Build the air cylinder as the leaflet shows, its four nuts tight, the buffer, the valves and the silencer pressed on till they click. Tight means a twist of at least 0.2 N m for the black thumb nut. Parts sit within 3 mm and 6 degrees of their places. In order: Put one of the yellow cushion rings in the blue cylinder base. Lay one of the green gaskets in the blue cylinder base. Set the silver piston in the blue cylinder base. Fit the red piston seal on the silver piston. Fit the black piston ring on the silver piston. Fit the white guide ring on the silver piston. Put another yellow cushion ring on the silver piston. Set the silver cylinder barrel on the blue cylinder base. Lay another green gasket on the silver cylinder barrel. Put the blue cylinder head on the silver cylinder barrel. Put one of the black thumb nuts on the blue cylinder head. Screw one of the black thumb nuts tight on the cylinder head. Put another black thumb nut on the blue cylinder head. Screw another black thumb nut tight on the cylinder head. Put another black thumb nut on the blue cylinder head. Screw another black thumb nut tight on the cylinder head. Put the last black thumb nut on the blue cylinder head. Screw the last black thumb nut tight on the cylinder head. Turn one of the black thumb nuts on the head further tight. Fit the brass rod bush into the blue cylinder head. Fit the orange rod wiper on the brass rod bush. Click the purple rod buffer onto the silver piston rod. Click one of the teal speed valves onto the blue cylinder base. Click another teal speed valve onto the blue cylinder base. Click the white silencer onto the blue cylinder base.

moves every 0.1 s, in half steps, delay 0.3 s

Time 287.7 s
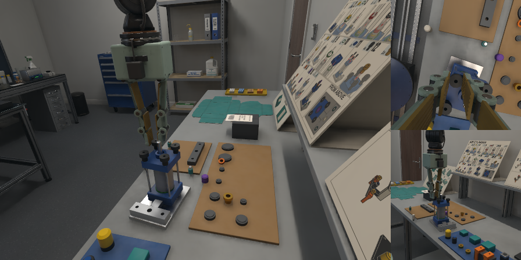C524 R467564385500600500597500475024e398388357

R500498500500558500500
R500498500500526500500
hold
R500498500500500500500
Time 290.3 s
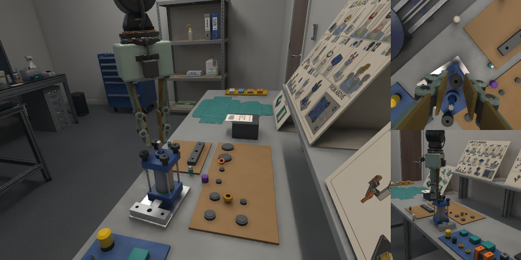C524 R467564386500600500585500552031e398388357

R500500500499416498500
R500500500500418500500
R502500499500418500500
R500500500500416500500
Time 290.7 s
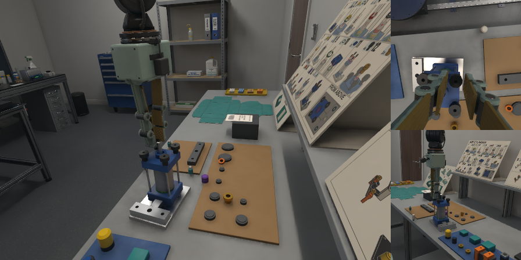C524 R467564386500600500540500592031e398388357

R500500500500416500500
R500500500500416500500
R500500500500416500500
R500500500499416498500
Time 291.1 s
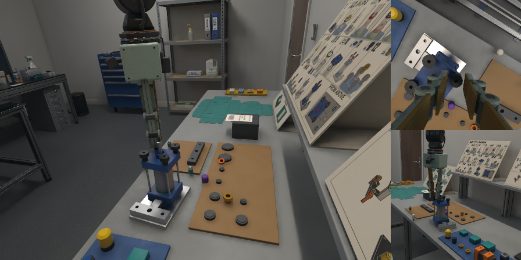C524 R467564386500600500480500598031e398388357

R500500500499416498500
R500500500500416500500
R500500500500416500500
R500500500500418500500
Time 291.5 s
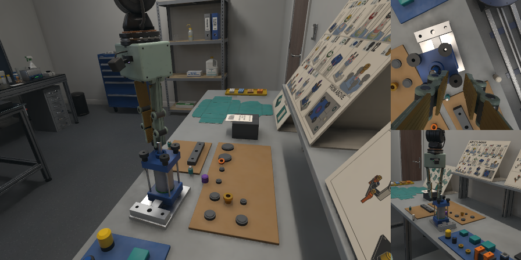C524 R467564386500600500427500569031e398388357

R500500500500416500500
R500500500500416500500
R500500500500416500500
R500500500499416498500
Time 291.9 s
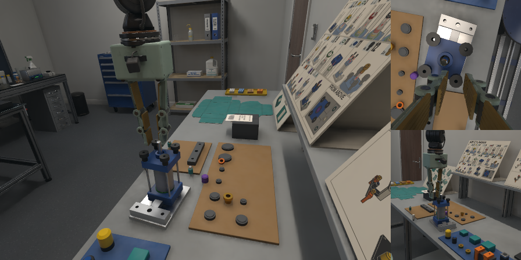C524 R467564386500600500401500514031e398388357

R500500500499416498500
R500500500500416500500
R500498500500418500500
R500500500500416500500
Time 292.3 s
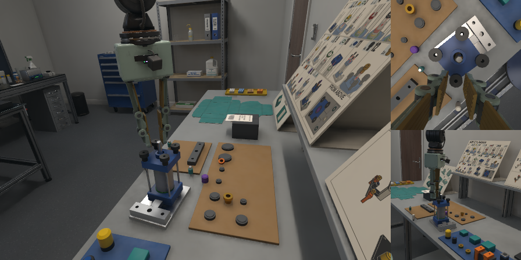C524 R467564386500600500411500454031e398388357

R500500500500416500500
R500500500500416500500
R500500500500418500500
R500500500500422500500
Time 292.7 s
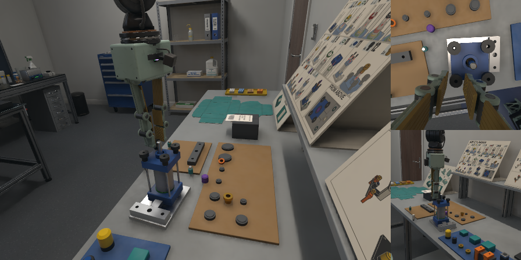C524 R467564386500600500453500412031e398388357

R500500500500450500500
hold
hold
R502500499500500500484
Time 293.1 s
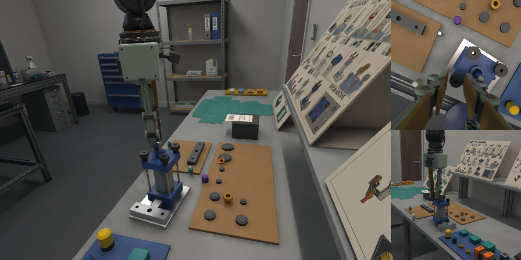C524 R467564386500600500511500401031e398388357

hold
hold
hold
R500502500500506500500
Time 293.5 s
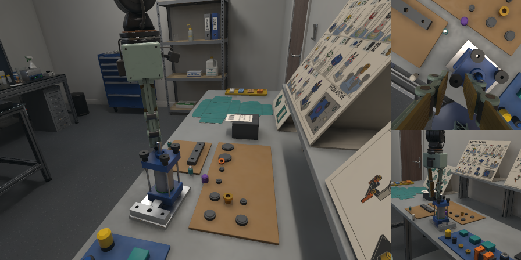C524 R467564386500600500520500402031e398388357

R498502501500536500500
R498502501500566500500
R500502500500582500500
R500500500500584500500
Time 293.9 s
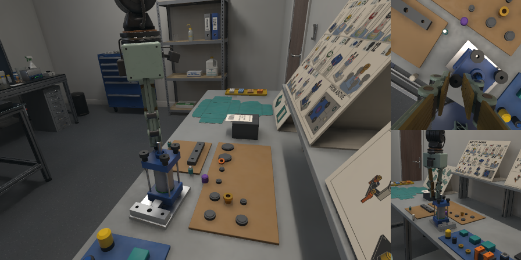C524 R467564386500600500518500402024e398388357

R500500500500586500500
R498500501500586500500
R500500500501584502500
R500500500501584502500
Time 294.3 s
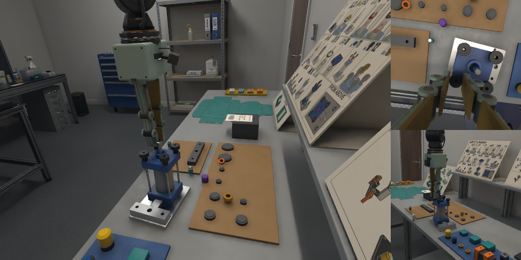C524 R467564386500600500466500406024e398388357

R500500500500584500500
R500500500500584500500
R501500502500584500500
R501500502500584500500
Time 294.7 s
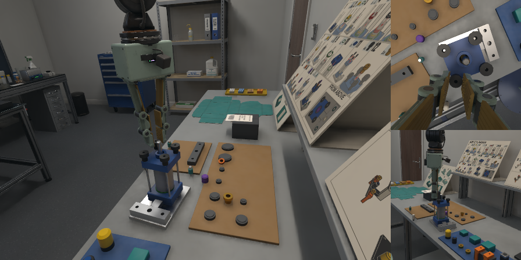C524 R467564385500600500418500443024e398388357

R501500502500584500500
R501500502502584499500
R501500502502586499500
R501500502500584500500
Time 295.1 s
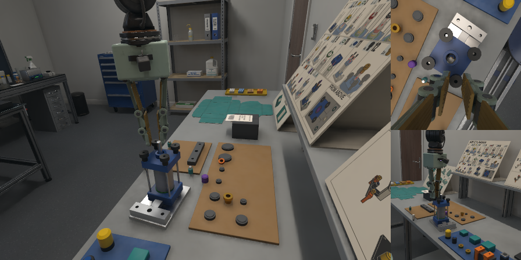C524 R467564385500600500400500501024e398388357

R501500502500584500500
R501500502502584499500
R503500501502584499500
R503500501500584500500
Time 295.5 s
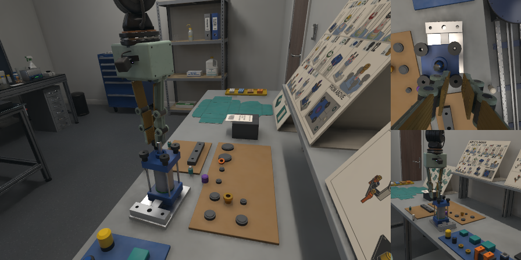C524 R467564385500600499419500558024e398388357

R503500501500584500500
R502500499502584499500
R502500499502584499500
R502500499502584499500
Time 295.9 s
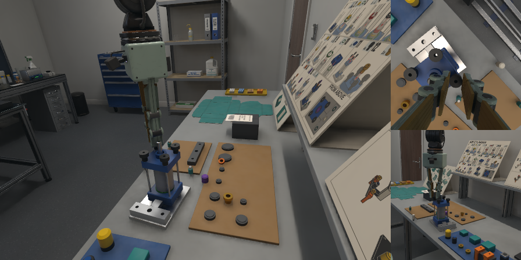C524 R467564386500600499468501595024e398388357

R502500499500584500500
R502500499500584500500
R502500499500584500500
R502500499500584500500
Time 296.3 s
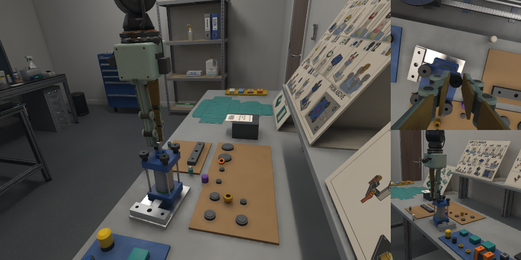C524 R467564386500600500528500596024e398388357

R502500499500584500500
R502500499500584500500
R502500499499584498500
R501500497499584498500
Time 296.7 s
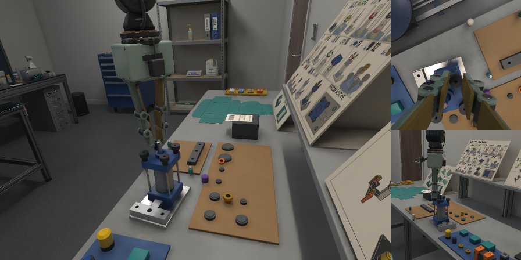C524 R467564386500600500578500563024e398388357

R499500498500584500500
R499500498500584500500
R500500500500584500500
R499500498500584500500
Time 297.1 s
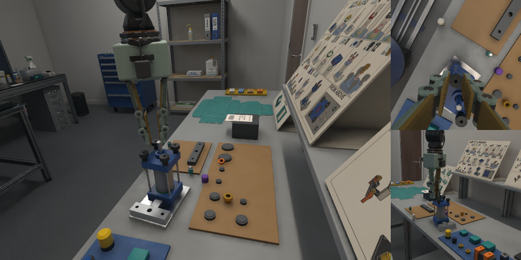C524 R467564386500600500600500506024e398388357

R499500498500584500500
R499500498500584500500
R500500500500564500500
R500500500500530500500
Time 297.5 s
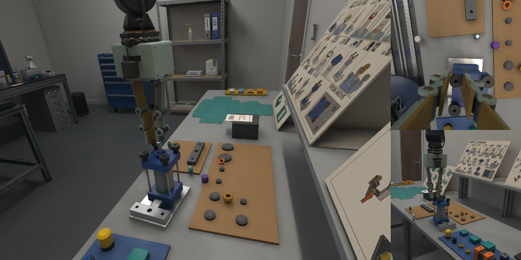C524 R467564386500600500585500447024e398388357

hold
hold
R499500498500500500500
R499500498500500500515
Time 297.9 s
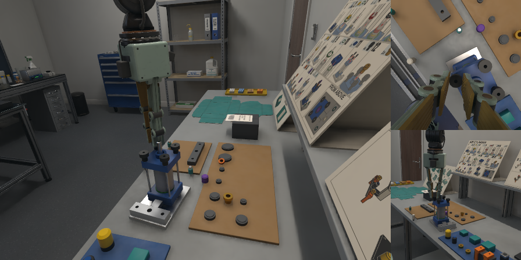C524 R467564386500600500555500416024e398388357

R500500500500500500507
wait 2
R500500500500494500500
R500500500500466500500
R500500500500436500500
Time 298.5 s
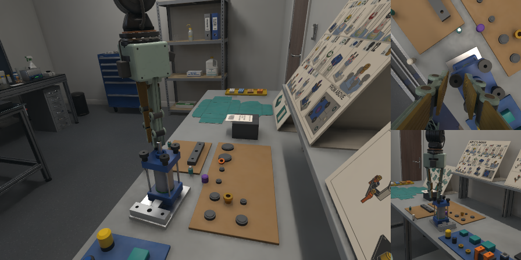C524 R467564386500600500555500416031e398388357

R500500500500418500500
R500500500500416500500
R500500500500416500500
R500500500500416500500
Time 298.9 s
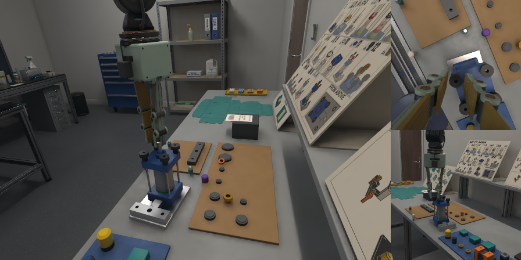C524 R467564386500600500572500431031e398388357

R500500500500416500500
R500500500500416500500
R500500500500414500500
R499500498500414500500
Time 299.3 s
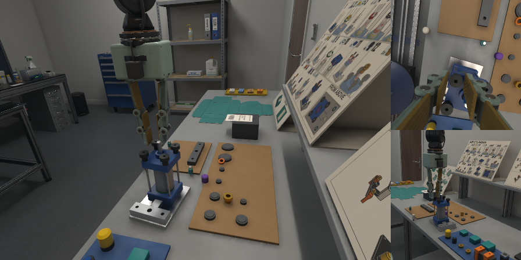C524 R467564386500600500599500486031e398388357

R499500498500416500500
R500500500500418500500
R501500502500416500500
R500500500500416500500
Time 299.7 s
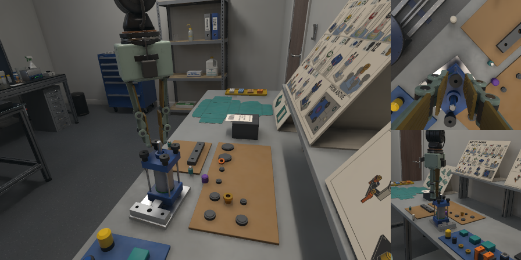C524 R467564386500600500589500546031e398388357

R500500500499416498500
R500500500499416498500
R500500500500416500500
R500500500500416500500
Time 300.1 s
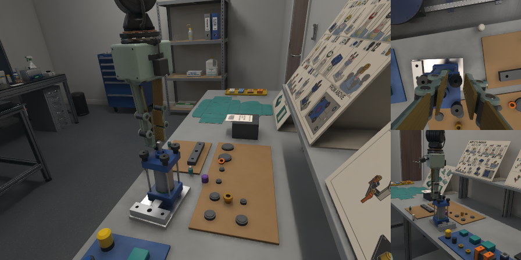C524 R467564386500600500546500589031e398388357

R500500500500416500500
R500498500500416500500
R502500499500416500500
R500500500500416500500
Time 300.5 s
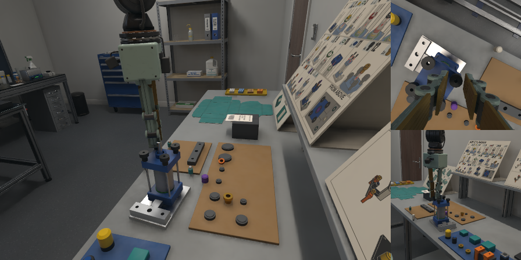C524 R467564386500600500494500600031e398388357

R500500500500416500500
R500500500500416500500
R500500500499416498500
R500500500499416498500
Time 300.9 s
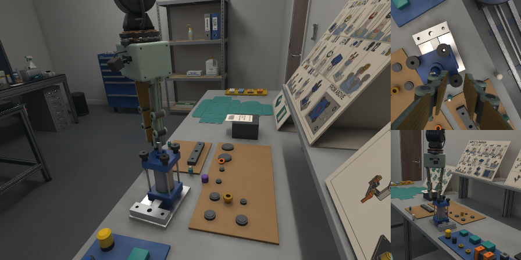C524 R467564386500600500432500573031e398388357

R500500500500416500500
R500500500500416500500
R500500500500416500500
R497500499500416500500
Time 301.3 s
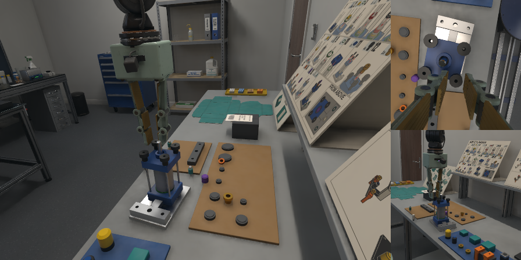C524 R467564386500600500402500520031e398388357

R500500500500416500500
R500500500500416500500
R500500500500416500500
R500500500500416500500
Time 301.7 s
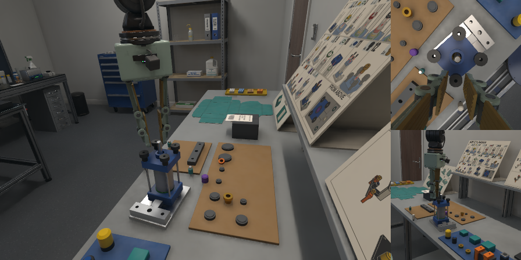C524 R467564386500600500408500460031e398388357

R500500500500418500500
R500500500499416498500
R502502499500416500500
R500500500500416500500
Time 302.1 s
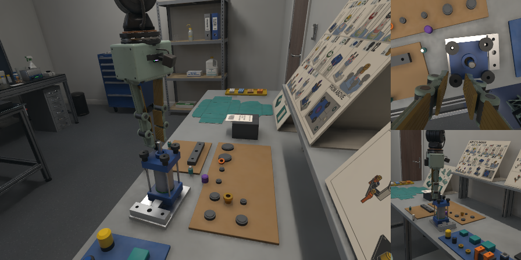C524 R467564386500600500448500414031e398388357

R500500500500438500500
R498500501500470500500
hold
R500500500500500500483
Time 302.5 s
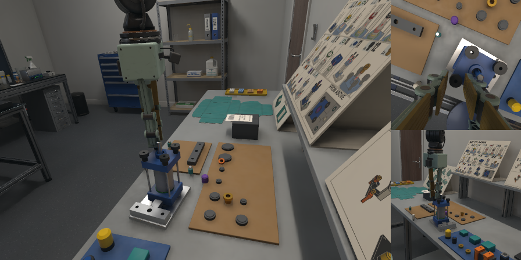C524 R467564385500600500507500400031e398388357

hold
hold
hold
R502500499500502500500
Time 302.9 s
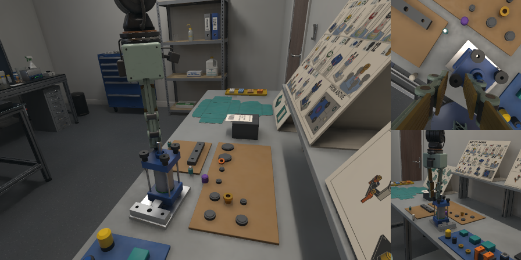C524 R467564386500600500520500402031e398388357

R500500500500522500500
R500500500500554500500
R500500500500578500500
R500500500500584500500
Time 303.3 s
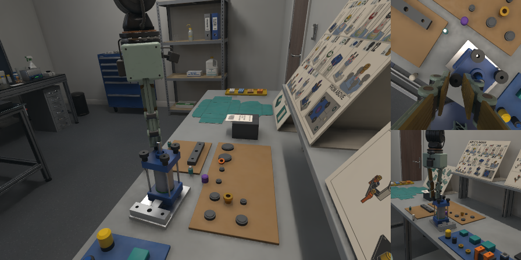C524 R467564386500600500520500402024e398388357

R500500500500584500500
R500500500500584500500
R500500500500584500500
R500500500500584500500
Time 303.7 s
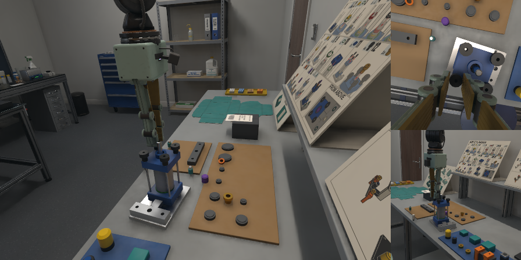C524 R467564386500600500472500404024e398388357

R500500500500584500500
R500500500500584500500
R500500500500584500500
R500500500500584500500
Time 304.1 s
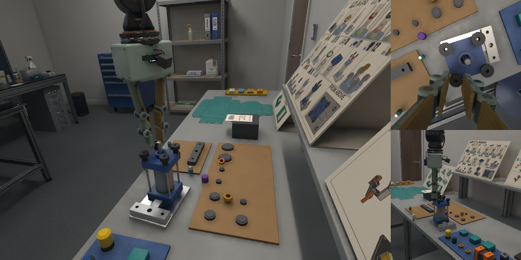C524 R467564386500600500427500432024e398388357

R500500500500584500500
R500500500500584500500
R500500500500584500500
R500498500500584500500
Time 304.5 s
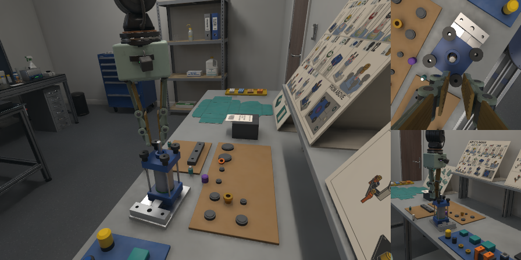C524 R467564386500600500401500487024e398388357

R500498500500584500500
R500498500500584500500
R500498500500584500500
R500498500500584500500
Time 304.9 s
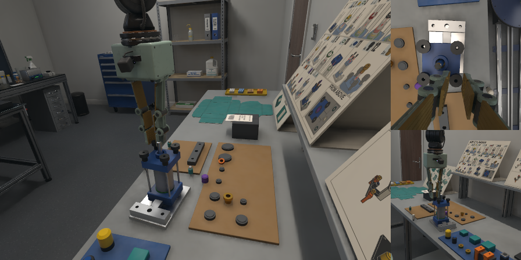C524 R467564386500600500411500546024e398388357

R500498500500584500500
R500498500500584500500
R500498500500586500500
R500498500500584500500
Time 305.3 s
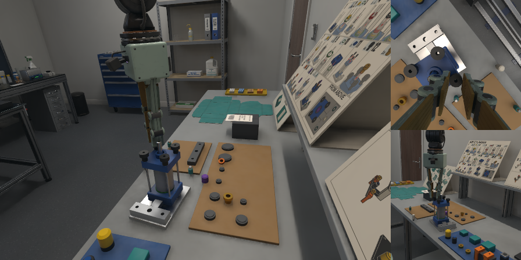C524 R467564386500600500461500592024e398388357

R500498500500584500500
R500498500500584500500
R500498500500584500500
R500498500500584500500
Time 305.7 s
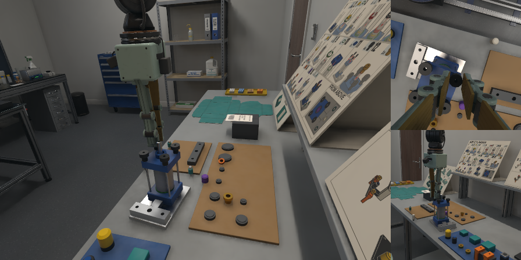C524 R467564386500600500521500598024e398388357

R500498500500584500500
R500498500500584500500
R500498500500584500500
R500498500500584500500
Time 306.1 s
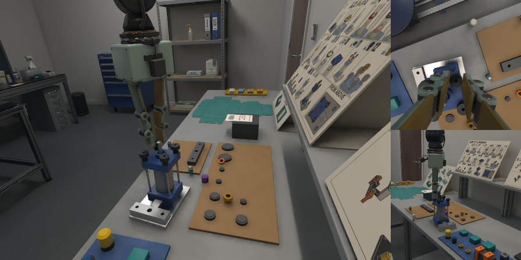C524 R467564385500600500568500573024e398388357

R500498500500586500500
R500498500500584500500
R500498500500584500500
R500498500500584500500
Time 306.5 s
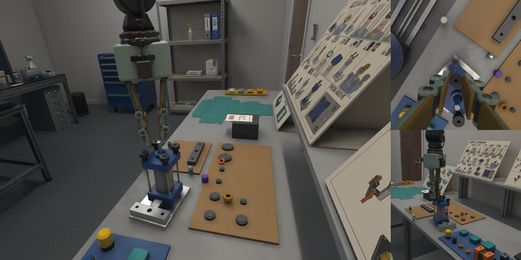C524 R467564385500600500599500513024e398388357

R500498500502584499500
R500498500502584499500
R500498500500574500500
R500498500501544502500
